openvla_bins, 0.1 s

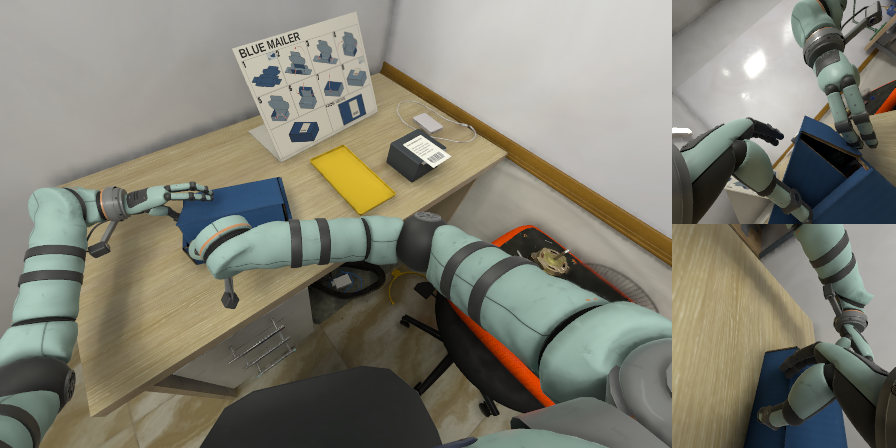R -235 65 555, 5 23 97, -97 -20 10, 53, tips 13 7 104, 18 72 105, 4 72 106. L -296 -29 566, 59 24 77, -73 57 38, 81, tips 6 10 101, 17 -89 104, 3 -90 105. Base. Head -12 47. Camera 573, 3 -57 -82

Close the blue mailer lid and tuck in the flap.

128 130 130 138 130 128 168 128 128 128 128 128 128 128 128 128 128 128 128 128 128 128 255 128 128 128 128 128 128 128 128 128 128 128 128 128 128
